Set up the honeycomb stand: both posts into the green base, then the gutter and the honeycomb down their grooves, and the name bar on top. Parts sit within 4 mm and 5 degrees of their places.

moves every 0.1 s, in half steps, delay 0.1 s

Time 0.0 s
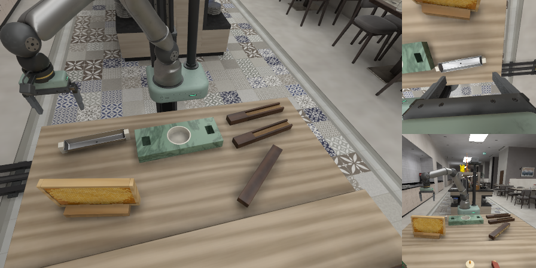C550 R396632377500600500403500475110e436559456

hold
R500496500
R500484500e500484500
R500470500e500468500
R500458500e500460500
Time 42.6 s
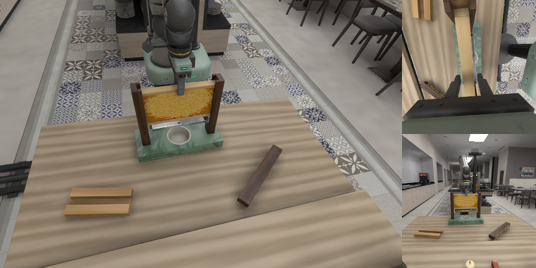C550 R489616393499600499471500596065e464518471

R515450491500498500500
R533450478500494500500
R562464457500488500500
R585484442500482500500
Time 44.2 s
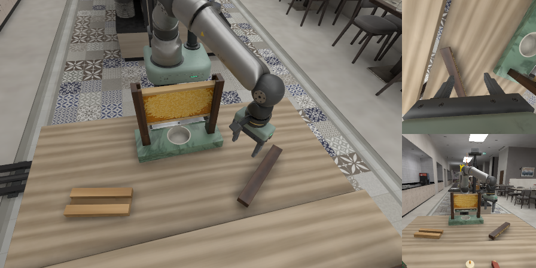C550 R548645351499600500427499569070e490565413

R556588457498484500500
R550582463500486500500
R533564474500490500500
R517544485
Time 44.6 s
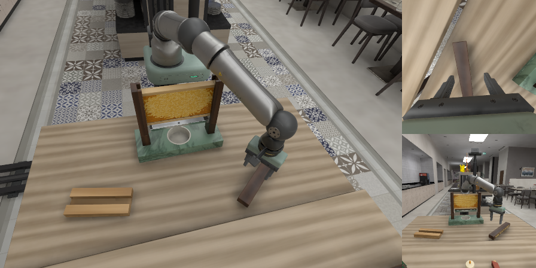C550 R560663343499600501420499560070e503586408

R506520492
hold
hold
R498500500
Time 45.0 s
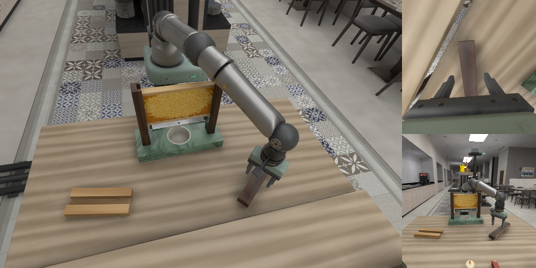C550 R561667341499600500419499559070e504589408

hold
R502500502
R513508517e494496502
R524518533500500498500
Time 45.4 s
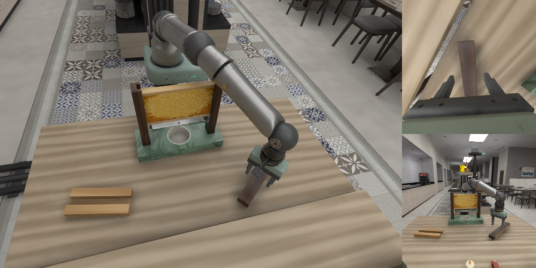C550 R561668342499600500420500559070e504588408

R530526542
R534534546
R530544540
R520548529
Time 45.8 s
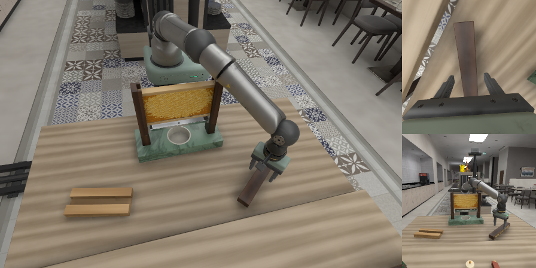C550 R568674351500600500419500559070e506587409

R511544517
R506532506
R502516500
hold
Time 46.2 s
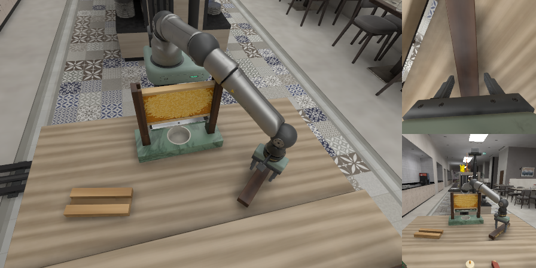C550 R571683354500600500420500559070e507590409

hold
R500500500500498500460
R500500500498498500460
R500500500500500500460
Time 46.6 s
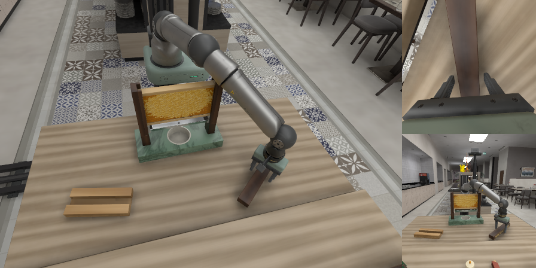C550 R571683354500600500419500559044e507590409

R500500500500500500490
R500496500500500500490
R500480502500500500490
R496458502
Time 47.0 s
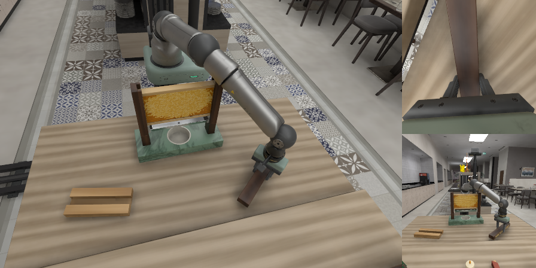C550 R571682354500600500419500559043e507589410

R484432507500504500500
R467412512500508500500e458426508
R455396518500512500500
R445392521500516500500
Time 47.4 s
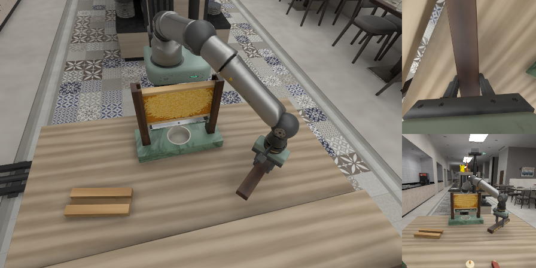C550 R566666356500600499422501562043e499573412

R443388525500518500500
R441388525500518502500
R441390523500518502500e448422541
R439392525500520502500e448426545
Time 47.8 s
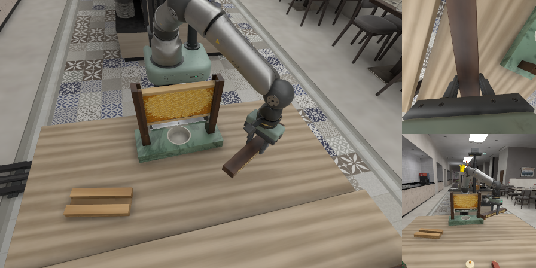C550 R553642362500600498431501572043e487553421

R434394527500522502500e451428553
R432398528500520500500
R426402532502520500500
R422406536502520502500
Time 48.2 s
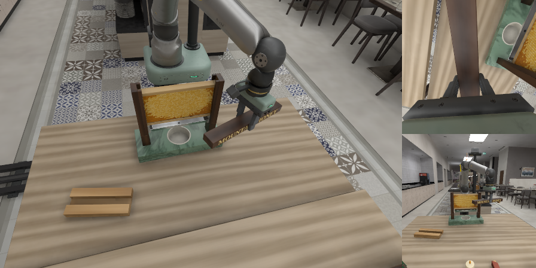C550 R538619368499600498443501582043e476537434

R416416540500520502500
R408426543500520502500
R401438549500520502500
R397452553500518502500
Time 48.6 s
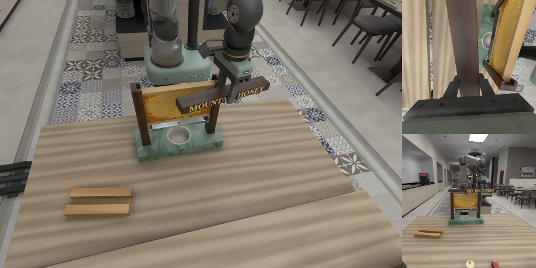C550 R518602377498600498456501590043e468524454

R393468556500516502500
R395484557502516502500
R411500547502512500500
R430512534500508500500
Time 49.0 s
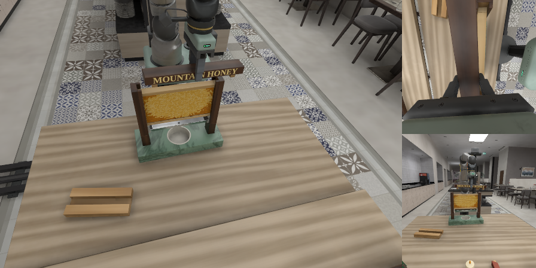C550 R496596389497600498468501595043e467518475

R459518520
R488520507
R498514500
hold
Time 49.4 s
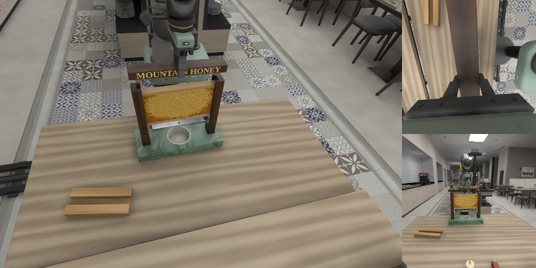C550 R489600393497600498470501595043e467517478

hold
hold
R498506500502502502500
R498512498
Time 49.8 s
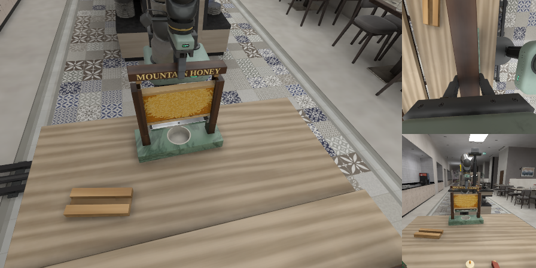C550 R488601393496600498470500595043e467517477

R500514498
R502512500
R504512502
R504512502
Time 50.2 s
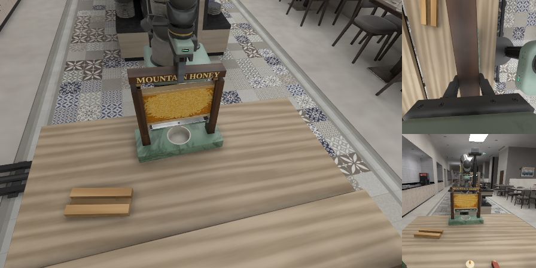C550 R489604393496600499471500596043e467518476

R502512500
R502512500
R498512500500500496500
R496510500500500494500
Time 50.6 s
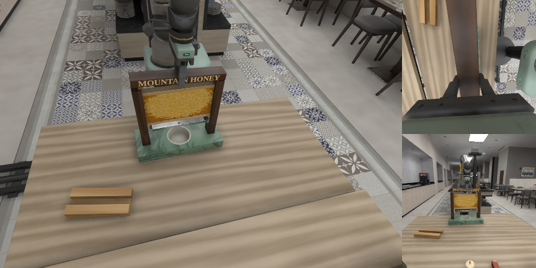C550 R489607393496600499471500596043e466518475

R496508498502500494500
R500506500
hold
R500502500
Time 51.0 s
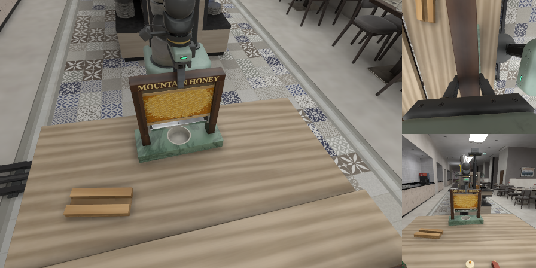C550 R489609393500600500471500596043e466518474

hold
hold
R500502500500500500540
R500498500500500500540
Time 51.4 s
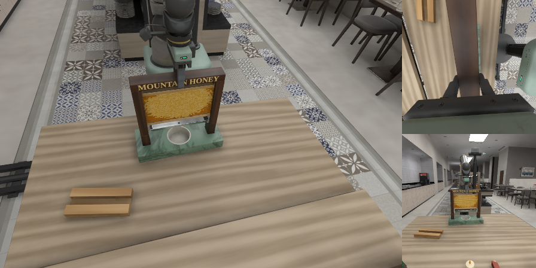C550 R489609393500600500471500596060e466518474

R500480500500500500539
R500460502
R500440506
R497424514
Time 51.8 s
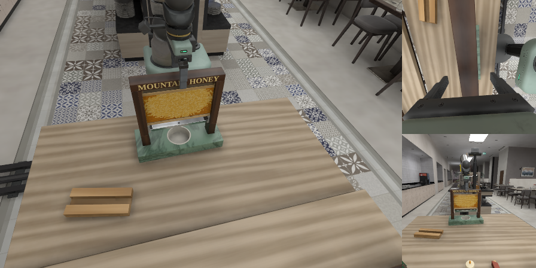C550 R488600393500600500471500596099e467517478

R493414528
R492416538
R492434534
R495456522
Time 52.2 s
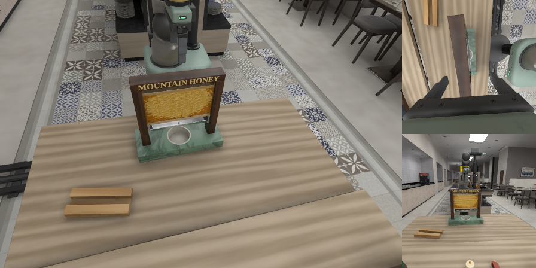C550 R487583400500600499471501596099e471516489

R498480508
R500494502
hold
hold
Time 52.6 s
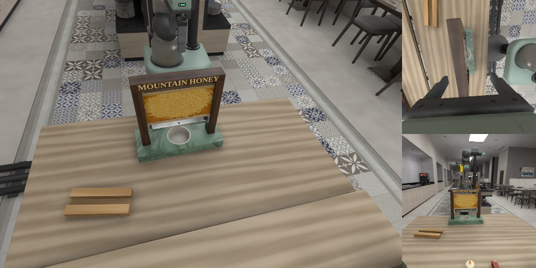C550 R487580401500600500471500596099e472516491

hold
hold
hold
hold
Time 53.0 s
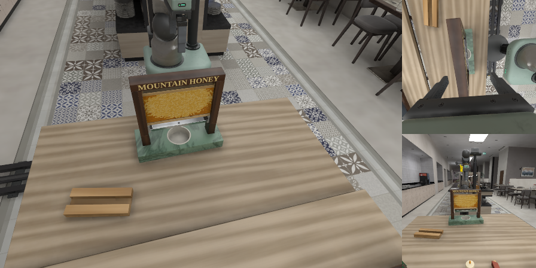C550 R487580401500600500471500596099e472516490

hold
hold
hold
hold
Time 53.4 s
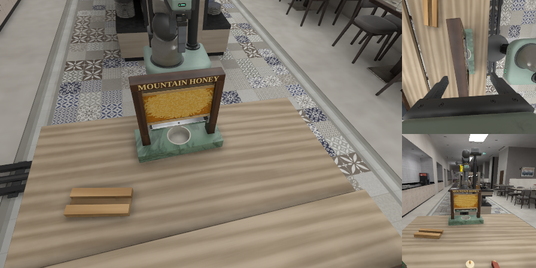C550 R487580401500600500471500596099e472516490

done
